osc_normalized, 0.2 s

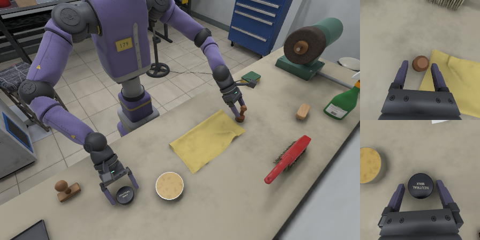R 467 -285 844, 68 -2 -74, -3 -100 0, 68. L 484 258 874, 67 14 -73, 20 -98 0, 49. Camera 727 -277 1414, -51 42 -75, 63 77 1

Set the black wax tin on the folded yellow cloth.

[0.013, -0.003, -0.029, 0.000, 0.000, 0.000, -1.00, 0.022, 0.005, -0.033, 0.000, 0.000, 0.000, -0.44]
